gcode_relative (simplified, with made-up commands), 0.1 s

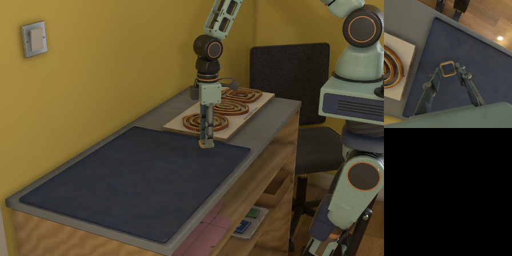R 429 183 63, 1 0 -100, -64 77 0, 42. Base. Camera -189 1521 693, 41 -83 -38, -89 -45 0

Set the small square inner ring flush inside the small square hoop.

G91 G1 X4.5 Y-21.5 Z5.5 A-0.2 B0.1 C-1.6 S32.3
